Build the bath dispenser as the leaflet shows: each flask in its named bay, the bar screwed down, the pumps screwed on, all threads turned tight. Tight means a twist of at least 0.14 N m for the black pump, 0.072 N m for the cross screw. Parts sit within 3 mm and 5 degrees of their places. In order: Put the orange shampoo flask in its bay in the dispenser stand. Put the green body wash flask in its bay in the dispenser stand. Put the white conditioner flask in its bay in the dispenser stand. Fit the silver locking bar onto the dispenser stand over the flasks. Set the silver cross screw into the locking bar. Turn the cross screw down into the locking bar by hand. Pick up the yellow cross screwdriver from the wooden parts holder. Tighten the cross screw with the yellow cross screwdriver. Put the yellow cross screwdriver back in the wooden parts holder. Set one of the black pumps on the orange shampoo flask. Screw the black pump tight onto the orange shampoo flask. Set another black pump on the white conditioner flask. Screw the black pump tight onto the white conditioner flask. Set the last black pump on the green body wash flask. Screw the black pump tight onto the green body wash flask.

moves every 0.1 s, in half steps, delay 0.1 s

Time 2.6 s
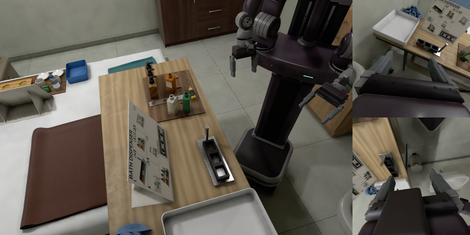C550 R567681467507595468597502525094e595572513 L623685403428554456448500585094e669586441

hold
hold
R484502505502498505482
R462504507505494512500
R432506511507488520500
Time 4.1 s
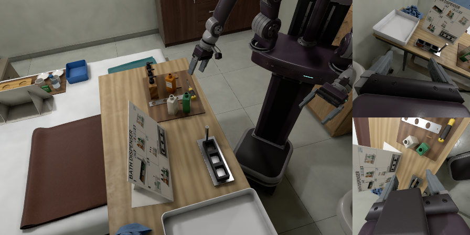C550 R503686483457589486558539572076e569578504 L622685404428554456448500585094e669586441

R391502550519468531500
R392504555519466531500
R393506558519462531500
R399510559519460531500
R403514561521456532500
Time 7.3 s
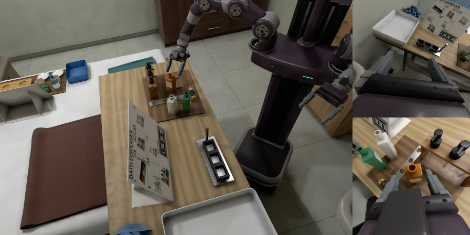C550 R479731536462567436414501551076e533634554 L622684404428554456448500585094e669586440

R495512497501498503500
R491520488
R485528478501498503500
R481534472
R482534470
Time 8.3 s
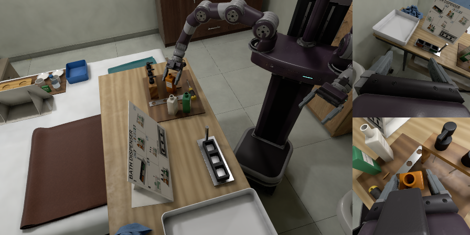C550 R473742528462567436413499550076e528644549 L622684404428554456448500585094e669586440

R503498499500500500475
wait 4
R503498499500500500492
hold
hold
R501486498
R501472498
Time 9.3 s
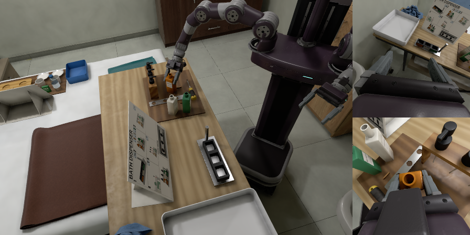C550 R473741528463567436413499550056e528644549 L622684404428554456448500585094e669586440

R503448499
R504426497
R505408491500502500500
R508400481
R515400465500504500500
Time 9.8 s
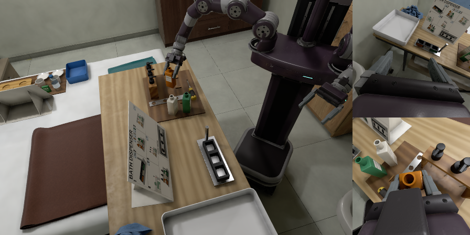C550 R474722526461567437414499552056e531625547 L622684404428554456448500585094e669586440

R522406448500506500500
R530420430498510499500
R534436416498512499500
R538454407497512501500
R539468400499512502500
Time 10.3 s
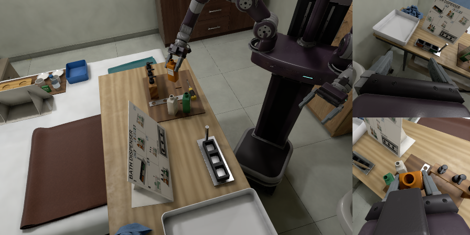C550 R480704510456567441419499559056e539604532 L622685404428554456448500585094e669586440

R542480398500514500500
R545488397500516500500
R544494399500516500500
R545498397498514499500
R544498399498514499500
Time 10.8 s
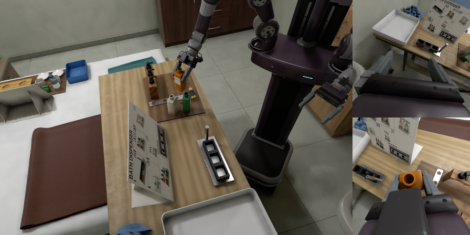C550 R492700480447567448429499571056e547597512 L622685404428554456448500585094e669586441

R543498400500516500500
R540496401500516500500
R541496400500516500500
R543498400500516500500
R542498402499516502500
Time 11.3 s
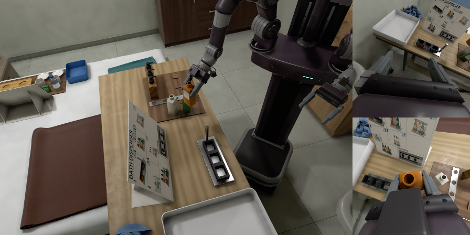C550 R503700452440567457441499581056e558596489 L622685403428554456448500585094e669586441

R542498402500516500500
R541496400500516500500
R541496400498516499500
R541496400497516501500
R541498404500516500500
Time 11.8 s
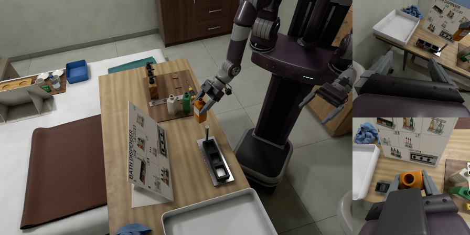C550 R514700424434567466453500588056e569599470 L622685403428554456448500585094e669586441

R542498402500516500500
R541502404498516499500
R540506406498516499500
R541516408500514500500
R539526412499514502500
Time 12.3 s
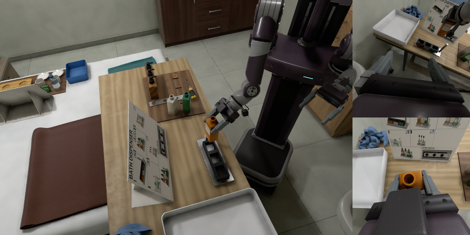C550 R524701400431568475465500594056e579608452 L622685403428554456448500585094e669586441

R533538422497512501500
R530552432498510499500
R521568450498508499500
R513576468
R506574485497502501500
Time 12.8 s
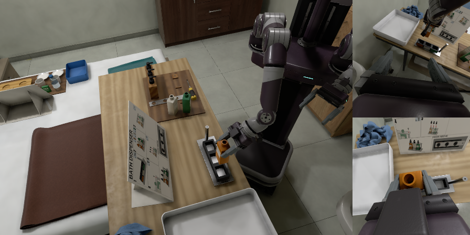C550 R533716381429568482475500597056e584630440 L623685403428554456448500585094e669586441

R501566498
R497546505
R497526505
R497512505
hold
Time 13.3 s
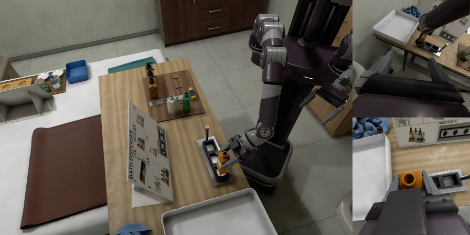C550 R533729380428567482476500597056e584640438 L623685403428554456448500585094e669586441

R498498504
hold
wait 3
R499498506
hold
hold
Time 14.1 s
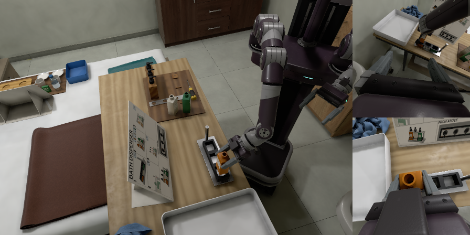C550 R533729380428567482476500597056e584640438 L623685403428554456448500585094e669586441

hold
R499500502
R498504504
R498508504498498499500
R498512504
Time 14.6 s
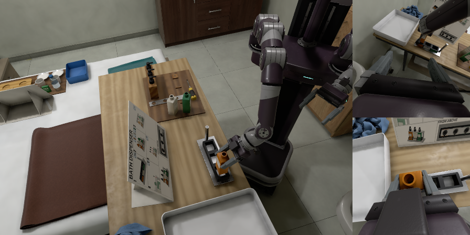C550 R532731380429567481475501597056e583641438 L623685403428554456448500585094e669586441

R498518504498498499500
R498524504
R499528502
R501532503
R501526503
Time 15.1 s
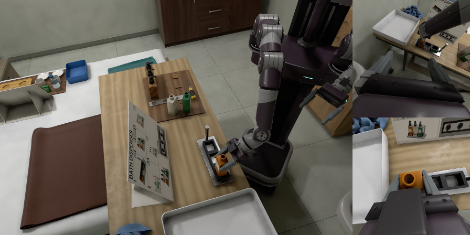C550 R532738380429568480475501597056e583647437 L623685403428554456448500585094e669586441

R501516503
R501508503
hold
hold
R501498503500500500510
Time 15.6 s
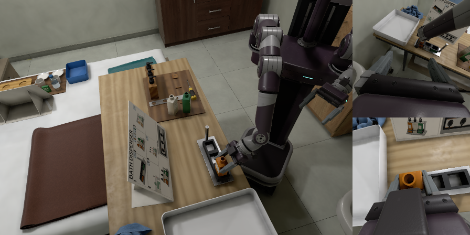C550 R532740380429567480474502597056e583650437 L623685403428554456448500585094e669586441

R501498503500500500504
hold
hold
R501496503
R507490504
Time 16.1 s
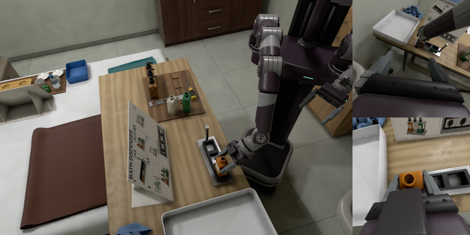C550 R532740381429567480474501597060e583650437 L623685403428554456448500585094e669586441

R515484506
R526472510
R536462513
R546452516
R545448522
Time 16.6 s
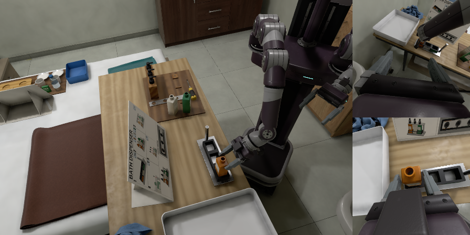C550 R540733383429567480474502597060e588640438 L623685403428554456448500585094e669586441

R520452543500504500500
R489462569500510500500
R471476591500512500500
R465486606502514501500
R463492610502516501500
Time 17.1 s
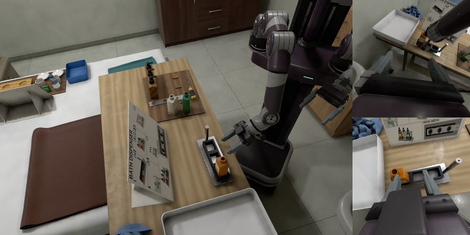C550 R539724401428567485481502598060e587625443 L622685403428554456448500585094e669586440

R465496611500516500516
R465498611501516498500
R464498612503516499500
R465498611502516501500
R464498612502516501500
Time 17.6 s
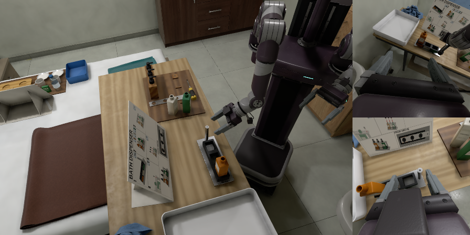C550 R528724433426568497496501600076e578618451 L622685403428554456448500585094e669586440

R465498611502514501500
R466500612500514500500
R467500610500516500500
R468500608502516501500
R467500605502514501500
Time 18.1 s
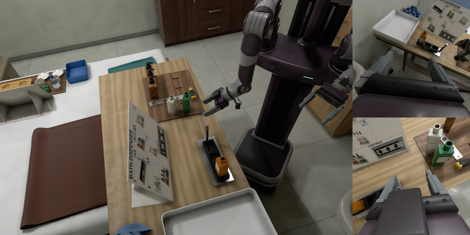C550 R519724462427568507509500600076e566616461 L622685403428554456448500585094e669586440

R468500604500514500500
R469500602500514500500
R470504596502514501500
R469518577502512501500
R470530554502508501500
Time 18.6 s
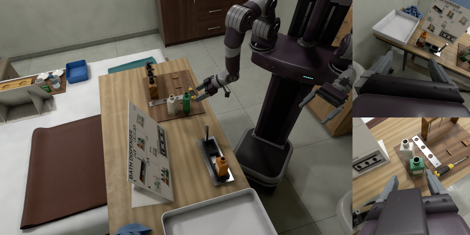C550 R510727486428568515521500598076e552618474 L622685404428554456448500585094e669586440

R473530529
R480522512
R489512503
hold
hold
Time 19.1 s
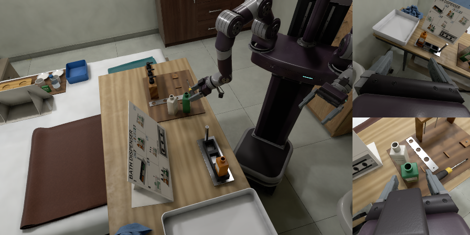C550 R506731488428567516521499598076e547623477 L622685403428554456448500585094e669586440

hold
hold
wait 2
R503498499
hold
hold
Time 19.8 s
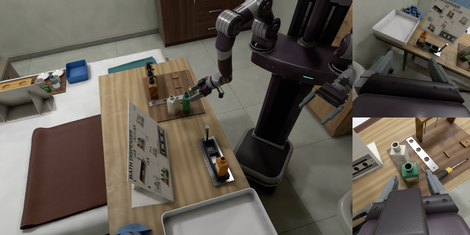C550 R506731488428567516521499598076e547623477 L622685403428554456448500585094e669586440

hold
R497504501498500499500
R491512500498502499500
R479522500498502499500
R471530503498502499500
R465534506
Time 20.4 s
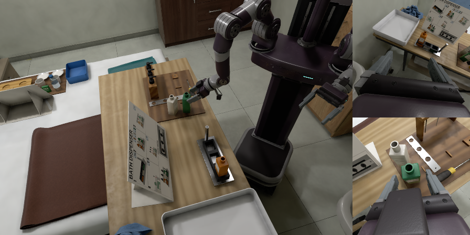C550 R502736488429568516523500597076e544628478 L622685403428554456448500585094e669586440

R465534510
R473526508
R484516505
R494506503
R499500502
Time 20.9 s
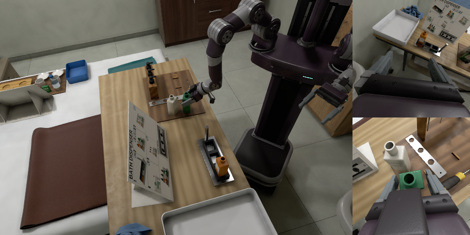C550 R495742489429568516523501597076e539634481 L622685403428554456448500585094e669586440

hold
R502498501500500500475
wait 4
R502498501500500500492
hold
hold
R502488501
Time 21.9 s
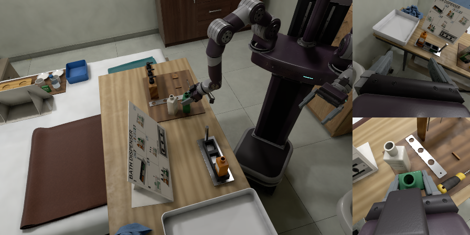C550 R495742489429568516523501597056e539634481 L622685403428554456448500585094e669586440

R502474501
R503450499
R503428499
R503410499
R505400496500498500500
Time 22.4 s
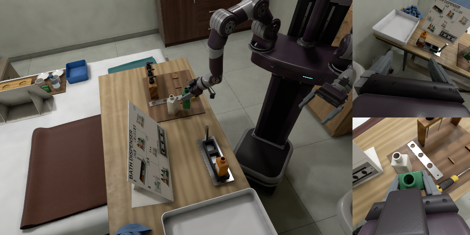C550 R495725489429569516522501598056e543619483 L622685403428554456448500585094e669586440

R506394489
R507392483500498500500
R511396476502496501500
R515398465502494501500
R517404452500492500500
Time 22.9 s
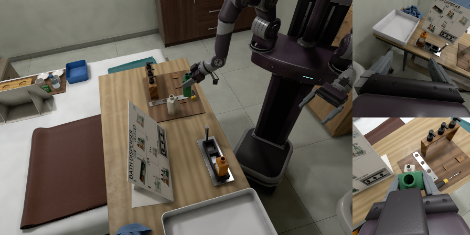C550 R498698482428568513518501598056e558595487 L622685403428554456448500585094e669586440

R522412439500488500500
R528424424500486500500
R532442413500484500500
R536458401500482500500
R539474396500480500500
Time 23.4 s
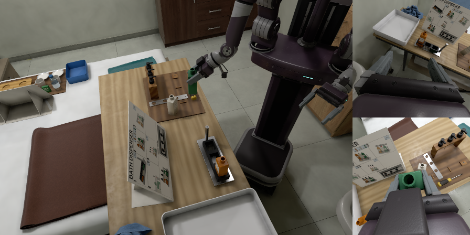C550 R505683462427568504505500600056e572584486 L622685404428554456448500585094e669586440

R541490392498480499500
R541502392498478499500
R540516394498478499500
R537528399497480501500
R536544410497482501500
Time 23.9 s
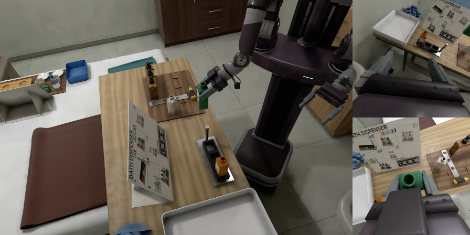C550 R515685434428569490488501599056e576588474 L622685403428554456448500585094e669586440

R532558422500484500500
R528572433500486500500
R523580446498488499500
R517586461498490499500
R513592473
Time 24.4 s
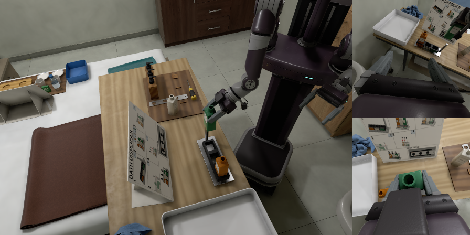C550 R522707417429569483477501597056e575603458 L622685403428554456448500585094e669586441

R509592484498496499500
R507588492498496499500
R504580497
R504568500
R504546502
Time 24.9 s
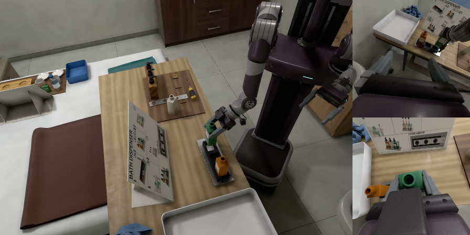C550 R523726415430569481475501597056e573622449 L622685403428554456448500585094e669586441

R502528501
R501512503
R501502503
hold
hold
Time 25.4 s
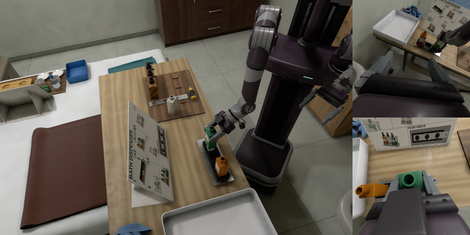C550 R523730415430569481475501597056e573625448 L622685403428554456448500585094e669586441

hold
R501500503
R501504503
R500510504500502500500
R500514504
R501518503
R501524503
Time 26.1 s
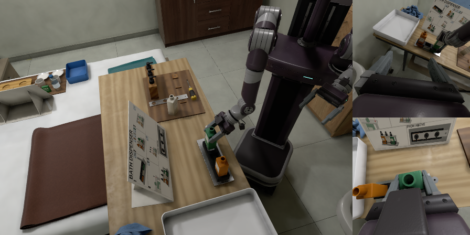C550 R523733416430569482476501597056e572628447 L622685403428554456448500585094e669586441

R501528503
R501530503
R501526503
R502518501
hold
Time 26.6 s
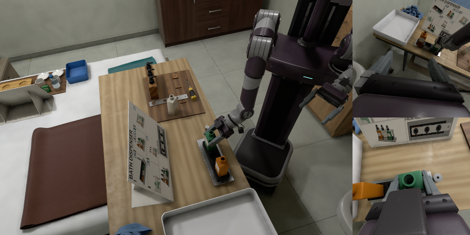C550 R523741416430569482476501597056e572635446 L622685403428554456448500585094e669586441

hold
R501498503
hold
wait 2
R501498503500500500510
R501498503500500500504
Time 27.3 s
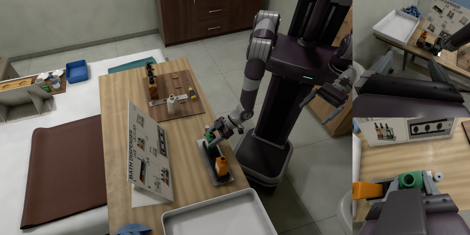C550 R523741416430569482476501597066e572635446 L622685403428554456448500585094e669586440

hold
hold
R504494502
R511488504
R523478508
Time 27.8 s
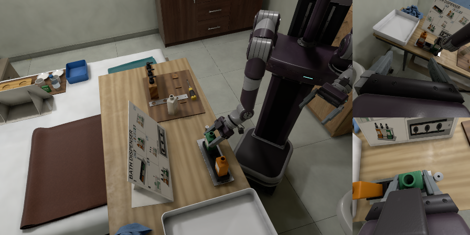C550 R524739416430569482476501597060e573634446 L622685403428554456448500585094e669586440

R535466510
R542454511
R547448514
R531436522499504502500
R502426530499510502500
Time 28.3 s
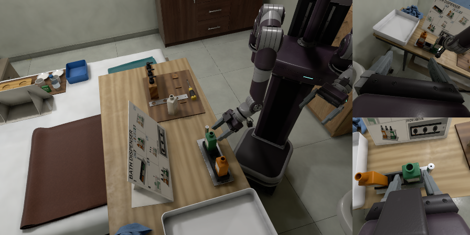C550 R534728419429568482477502597060e580622448 L623685403428554456448500585094e669586440

R470430547502516501500
R446444569502524501500
R435464585502528501500
R430478594501530503500
R428488598501532503516
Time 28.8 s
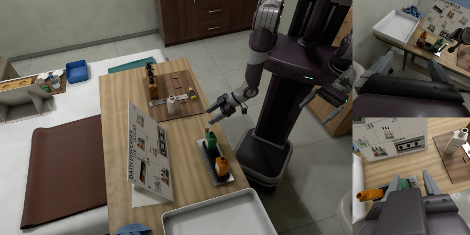C550 R521715437427568497496501600060e572610457 L622685403428554456448500585094e669586440

R428492598501534503500
R432496595501534503500
R434500596501532503500
R435506594501532503500
R436512592501530503500
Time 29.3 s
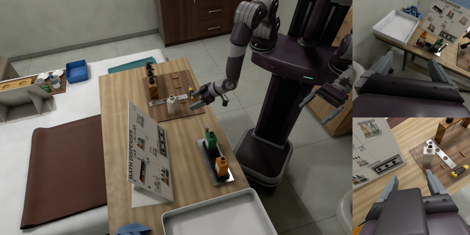C550 R502715462428567518525501597076e558610466 L622685403428554456448500585094e669586440

R440522585501528503500
R446534578502526501500
R454548564502522501500
R466562541501512503500
R475558525
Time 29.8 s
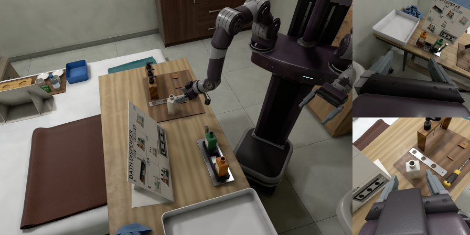C550 R488726479433566533544500590076e544622472 L622685403428554456448500585094e669586440

R480538516
R485520510500500500500
hold
R501500503
hold
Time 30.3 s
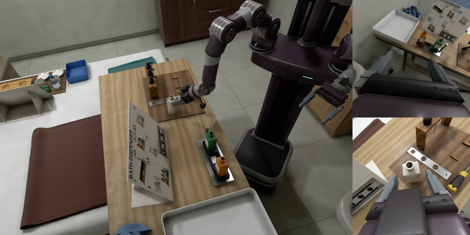C550 R485732481433566533545500589076e540628473 L622685403428554456448500585094e669586440

hold
R495504504
R489510508
R480520512
R471528516
R467532518
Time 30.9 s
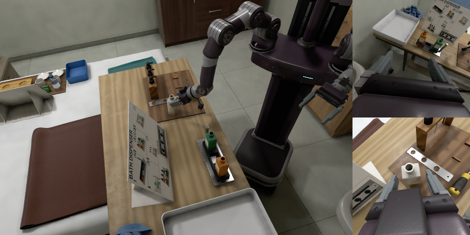C550 R481737484433566534545500589076e537632475 L622685403428554456448500585094e669586440

R468530517497500501500
R475522512
R485512507
R495504504
R501500503
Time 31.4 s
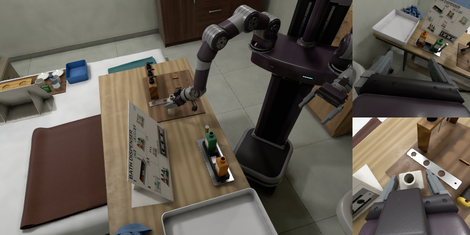C550 R474742486432566533545501589076e533639478 L622685403428554456448500585094e669586440

hold
R502498501500500500475
hold
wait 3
R504498500500500500492
hold
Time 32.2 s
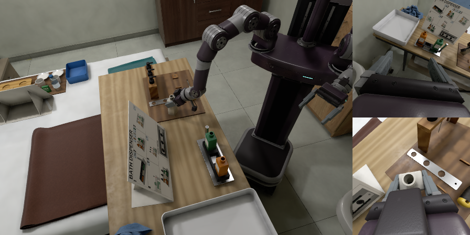C550 R474742486433566533545501589056e533639478 L622685403428554456448500585094e669586440

R502498501
hold
R502496501
R502488501500500500504
R502474501
R502452501
R502430501
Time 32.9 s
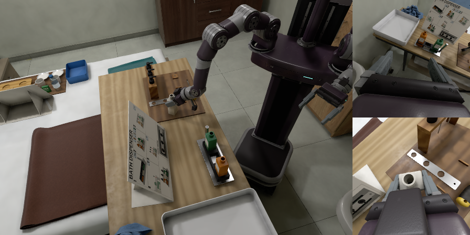C550 R474737486433566533545501589056e534634478 L622685403428554456448500585094e669586440

R503412499
R505400496
R507394492500498500500
R508394489
R513394484502496501500
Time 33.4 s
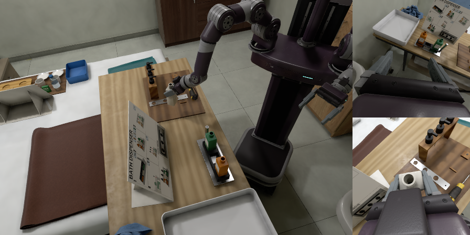C550 R476712484432567531543502590056e542611481 L622685403428554456448500585094e669586440

R515396476502494501500
R521398466502492501500
R528406456500492500500
R535414444500488500500
R541424434500484500500
